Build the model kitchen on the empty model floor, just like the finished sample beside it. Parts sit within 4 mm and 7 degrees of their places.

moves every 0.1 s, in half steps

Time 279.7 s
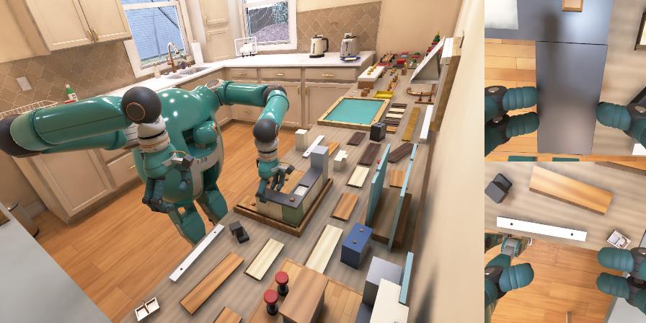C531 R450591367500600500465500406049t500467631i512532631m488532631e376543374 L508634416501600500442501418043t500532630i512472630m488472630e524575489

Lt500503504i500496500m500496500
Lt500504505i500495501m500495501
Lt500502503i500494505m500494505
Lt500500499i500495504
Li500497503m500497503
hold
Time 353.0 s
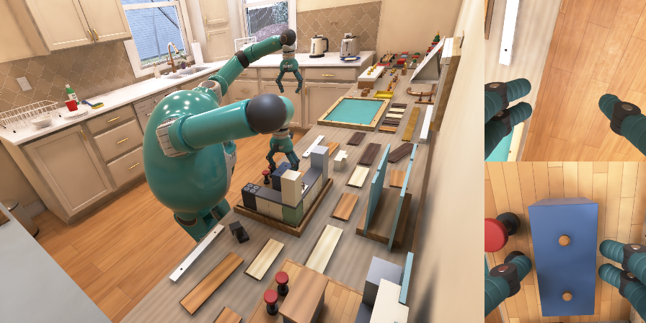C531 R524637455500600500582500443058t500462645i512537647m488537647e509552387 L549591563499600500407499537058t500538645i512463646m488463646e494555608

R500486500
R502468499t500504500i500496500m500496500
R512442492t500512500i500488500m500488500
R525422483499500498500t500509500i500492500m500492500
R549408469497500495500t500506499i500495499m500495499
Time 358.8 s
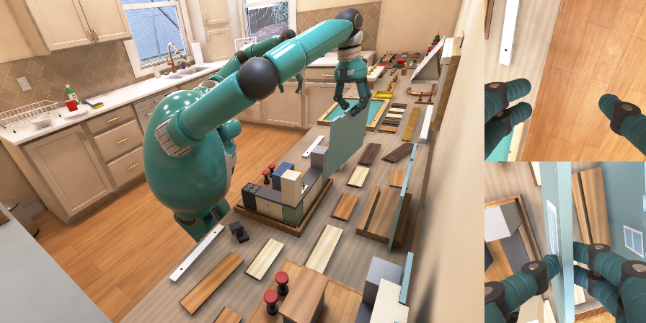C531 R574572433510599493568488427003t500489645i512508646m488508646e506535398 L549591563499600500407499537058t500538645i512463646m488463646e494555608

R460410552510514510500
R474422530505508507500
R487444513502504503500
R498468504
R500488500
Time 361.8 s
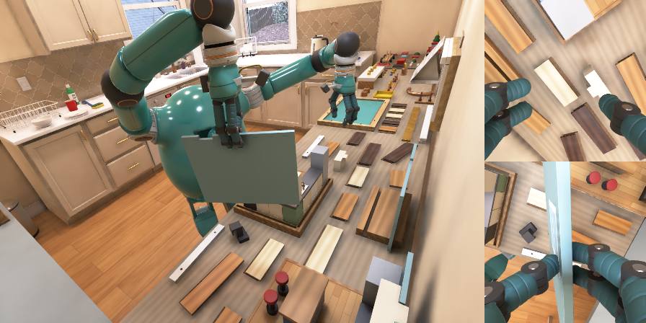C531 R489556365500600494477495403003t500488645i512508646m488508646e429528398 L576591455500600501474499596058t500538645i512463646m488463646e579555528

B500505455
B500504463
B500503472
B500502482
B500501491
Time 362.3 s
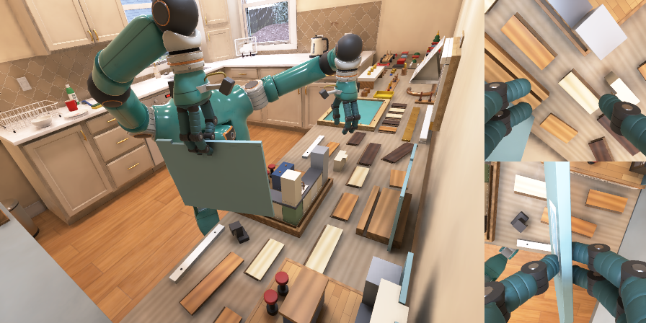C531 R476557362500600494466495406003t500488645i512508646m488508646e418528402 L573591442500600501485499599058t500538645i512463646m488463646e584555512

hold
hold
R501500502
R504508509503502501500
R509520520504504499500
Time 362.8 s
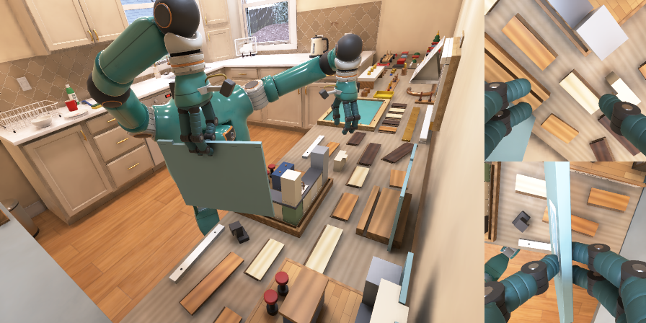C531 R477558364499600496465496406003t500488645i512508646m488508646e418529402 L572591442500600501485499599058t500538645i512463646m488463646e584555512

R517540539509508499500
R526556560513514498500
R537572579519518499500
R541580588522520500500
R542586590522518500500
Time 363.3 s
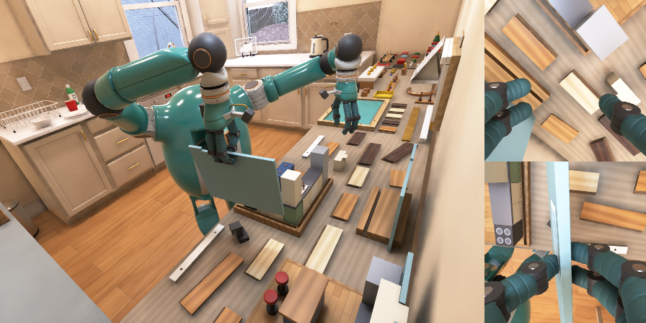C531 R485576383500599510452509413003t500488645i512508646m488508646e415534397 L573591442500600501485499599058t500538645i512463646m488463646e584555512

R536582580519516499500e505524487
R528582561516514501500
R519580542510510500500
R510576522506506501500
R503566508
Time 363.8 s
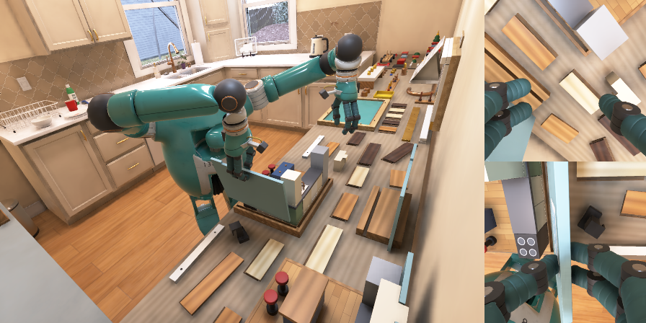C531 R491598396500598520443516419002t500488645i512508646m488507646e416542394 L573591442500600501485499599058t500538645i512463646m488463646e584555512

R501544502502500499500
R500526500
R500510500
hold
hold
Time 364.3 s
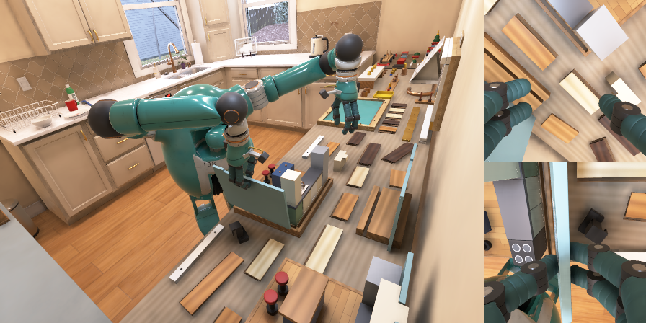C531 R491604396501598520444517419002t500488645i512508645m488507646e416545392 L572591442500600501485499599058t500538645i512463646m488463646e584555512

hold
R503502508
R509504516502500499500
R510504522
R510504522504500499500
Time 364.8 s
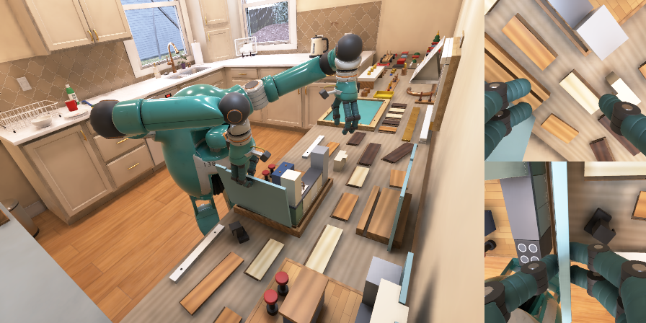C531 R493605400501598521444518419002t500488645i512508645m488507646e417546392 L573591442500600501485499599058t500538645i512463646m488463646e584555512

R510504518
R506504513
R503500508
R503498505
hold
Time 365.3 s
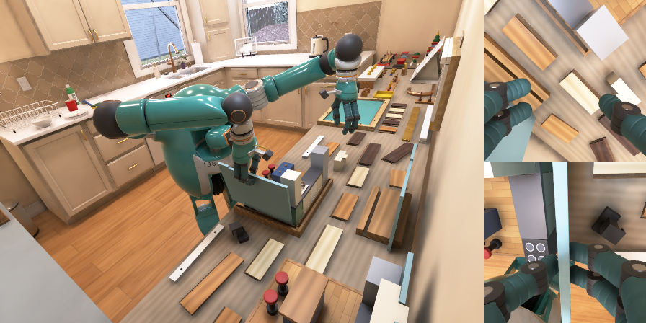C531 R494605402501598522444519419002t500488645i512508645m488507646e418546392 L572591442500600501485499599058t500538645i512463646m488463646e584555512

Rt500521489i500487494m500487494
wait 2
R499502498
R497506499502502499500
R498510501
R498512501
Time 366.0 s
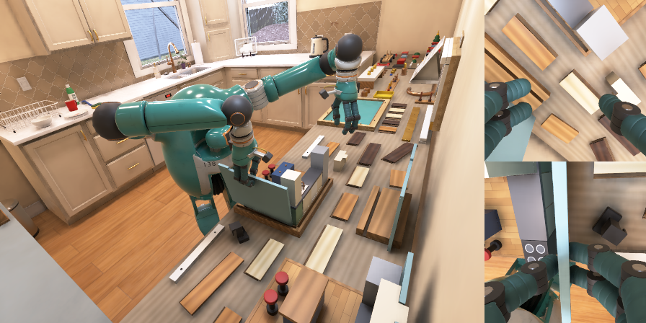C531 R494607402502597523443520420002t500488645i512508645m488507646e418547392 L572591442500600501485499599058t500538645i512463646m488463646e584555512

R497508499497502499500
R493504500495504503500
R494502502495504506500
R501500504493502505500
R505498507493500505500
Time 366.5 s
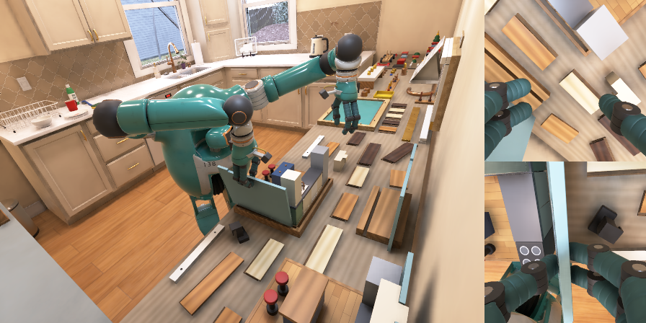C531 R493608403499598518441514420002t500488645i512507645m488508646e418546392 L573591442500600501485499599058t500538645i512463646m488463646e584555512

R507498507493498505500e518484512
R509496506495500506500
R509496506495500506500
R507498507493500505500
R507498507493500505500
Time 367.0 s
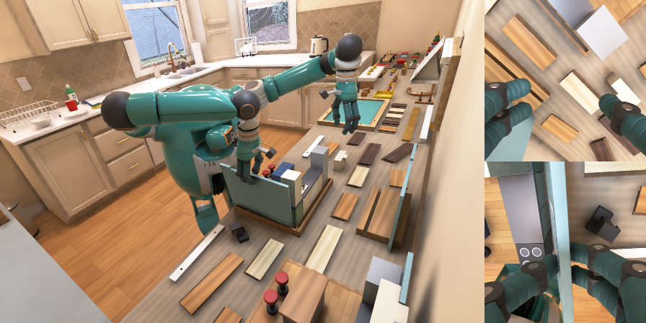C531 R495607405495599512441506420003t500488645i512508645m488508646e423542395 L572591442500600501485499599058t500538645i512463646m488463646e584555512

R507498507493498505500
R508498509493498505500
R510498508493500505500
R510498508493500505500
R507498507495500503500
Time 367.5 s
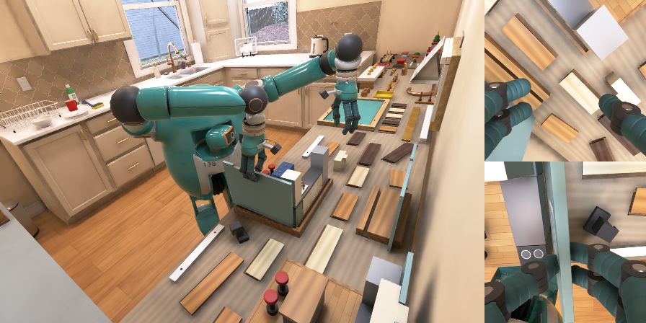C531 R498607407490599506442499419003t500488645i512507645m488508646e428541398 L573591442500600501485499599058t500538645i512463646m488463646e584555512

R507500507495500503500
R509500506493500505500
R510498508493500505500
R510498508495498503500
R509498506495498503500
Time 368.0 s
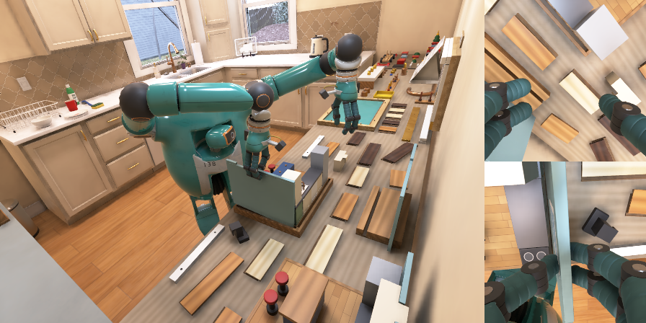C531 R500607409487599501443493418003t500488645i512508645m488508646e433540401 L573591442500600501485499599058t500538645i512463646m488463646e584555512

R507498507495500503500
R509500506496500501500
R511502502494498499500
R512502499
R509502499496500498500
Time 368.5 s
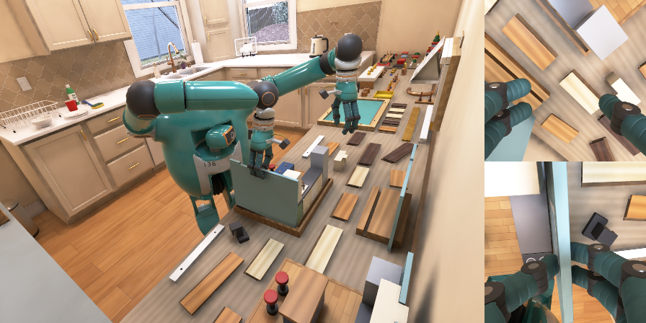C531 R503607409486599496443489418003t500488645i512508645m488508646e437539403 L573591442500600501485499599058t500538645i512463646m488463646e584555512

R503506501496500498500
R498508504496500498500
R496508505496500498500
R495508506495500496500
R495508506
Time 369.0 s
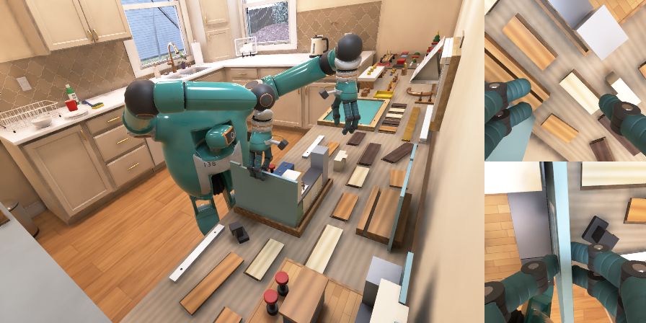C531 R502610410488599492443487419003t500488645i512508646m488508646e436539403 L573591442500600501485499599058t500538645i512463646m488463646e584555512

R495508506498500497500
R496508505498500497500
R495508503
R493508505496500498500
R495508506
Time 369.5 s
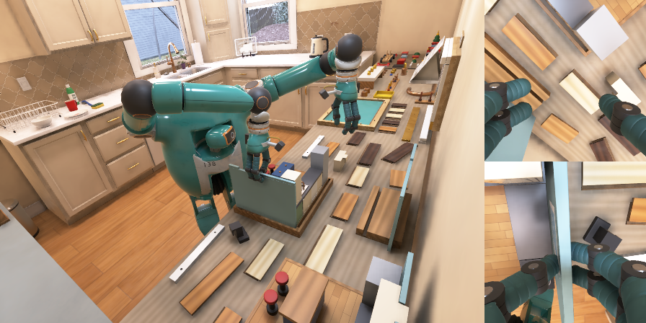C531 R501612412491599490443486419003t500488645i512508646m488508646e434538402 L573591442500600501485499599058t500538645i512463646m488463646e584555512

R496508505
R495508503
R495512503499500498500
R495512503
R495510503
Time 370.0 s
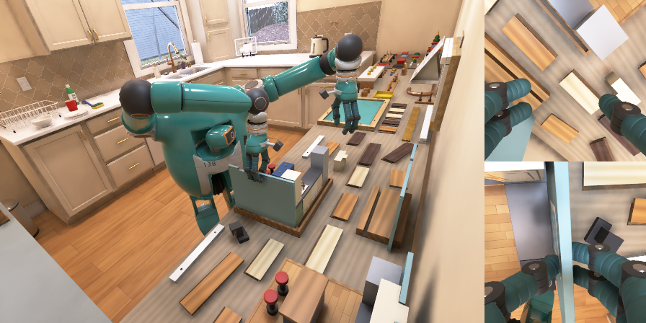C531 R500613412492599489442486419002t500489644i512508646m488508646e433538402 L573591442500600501485499599058t500538645i512463646m488463646e584555512

hold
R495510503t500520489m500485493
R500500500500500500500
hold
hold
hold
R500500500
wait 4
Rt500512494i500492497m500490496
Rt500502499i500498499m500498499
Rt500499500i500501500m500501500
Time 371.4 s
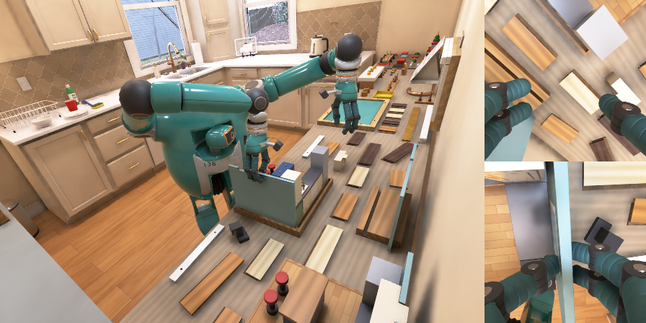C531 R500613412492599489442486419005t500488645i512509646m488509646e433538402 L572591442500600501485499599058t500538645i512463646m488463646e584555512

Rt500498500i500503500m500503500
Rt500497500i500504500m500504500
Rt500495500i500506500m500506500
Rt500495500i500506500m500506500
hold
Rt500499501
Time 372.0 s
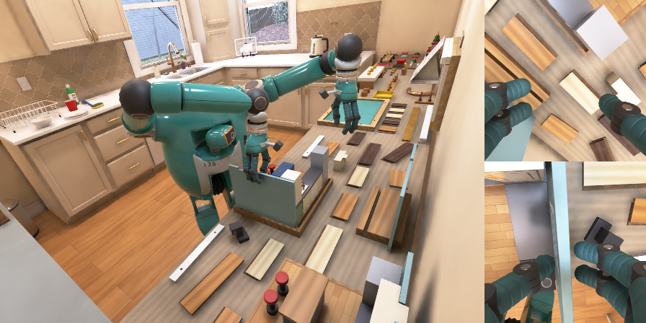C531 R500613412492599489442486419017t500482645i512516646m488516646e433538402 L572591442500600501485499599058t500538645i512463646m488463646e584555512

Ri500501501
Rt500500501
hold
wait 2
R500488500 L508500490499494498500t500493500i500507500m500507500
R499470498500502500500 L519500478497488495500t500488500i500512500m500512500
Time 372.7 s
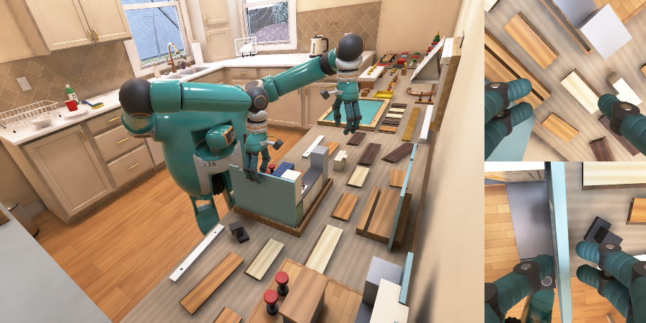C531 R500611412492599489442486420019t500482646i512517647m488517646e433538402 L574591440501600500482500598053t500535645i512465646m488465647e584555511

R493444497 L537500458494476492500t500495500i500504500m500504500
R485426493 L551502440490464490500t500494499i500505499m500505499
R466424482502500499500 L563504423487456487500t500497500i500503500m500503500
R442434472503500498500 L574508413484450487500t500494499i500505499m500505499
R418456459503500498500 L576512409481448486500t500487496i500510498m500510498
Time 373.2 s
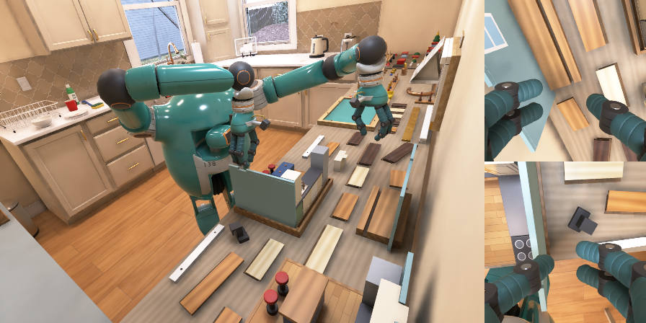C531 R491593408494599490441488420019t500482646i512517647m488517646e423530402 L590592421512599491447514584035t500526645i512474646m488474646e583557499

R400480450503500498500e392490477 L576516409481448486500t500499500i500501500m500501500
R393494447503500498500 L570518418480452489500t500493498i500505499m500505499
R393498447504500499500 L557516431482460491500t500506503i500498502m500497502
R392500448504500499500 L542510452484472491500t500504502m500498501
R392502448504500499500 L526508470491484494500
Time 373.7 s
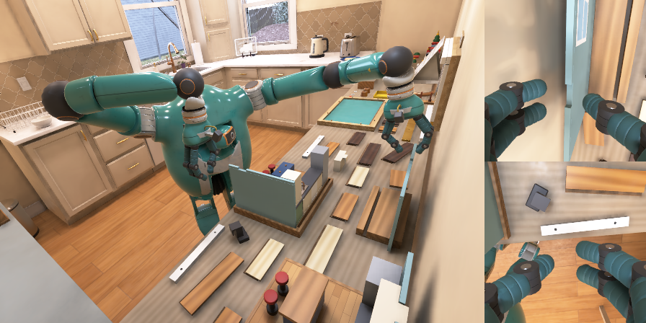C531 R461591393496600494441493419019t500482646i512517647m488517646e391532397 L605596402524596483423529557032t500525645i512476647m488476646e579561484

R390502447503500498500e389520511 L513504487496492498500i500499500
R392502446503500498500e394520519 Lt500501500
R393500447503500498500e405522524
R393502447504500499500
R392500446504500499500
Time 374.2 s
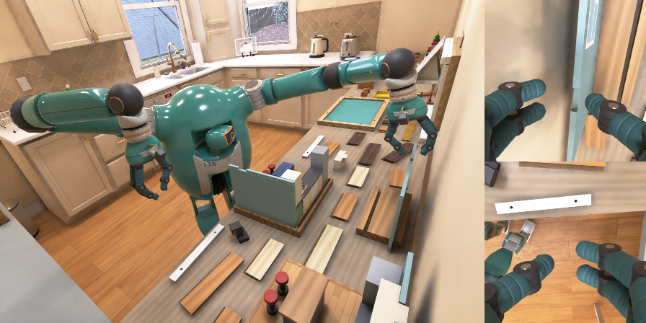C531 R434591380499600497441497419019t500482646i512517647m488517646e363539402 L606596401525595483422530555034t500526646i512475646m488475647e579561482

R395500446503500498500
R404502452503500498500
R420500461
R445500473
R466500482500500500500
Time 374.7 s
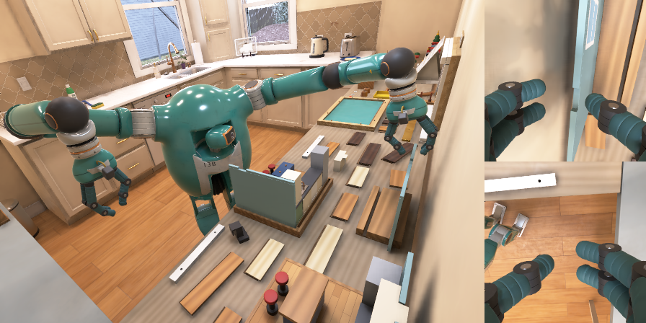C531 R410592368501600500441500419019t500482646i512517647m488517646e348545410 L606596401525595483422530555034t500526646i512475646m488475647e579561482

R486500490
hold
hold
hold
L497508492499502498500
L496518488
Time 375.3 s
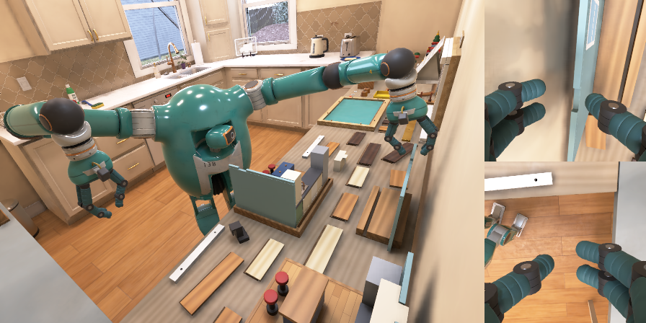C531 R409592367501600500441500419019t500482646i512517647m488517646e348545410 L606596400525595482422531555034t500526646i512475646m488475647e579561482

L496534491
L498546494
L501554497
L500552500t500495500i500504500m500504500
L501540502t500492500i500507500m500507500
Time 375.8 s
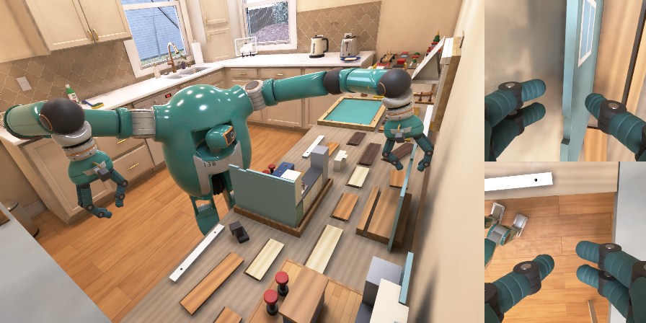C531 R409592367501600500441500419019t500482646i512517647m488517646e348545410 L605607399525595482423531555034t500526646i512475646m488475647e580566483

L501524502t500494498i500504499m500504499
Lt500497500i500502500m500502500
L500502500t500496500i500504500m500505500
Lt500497501m500504501
Lt500496500m500504500
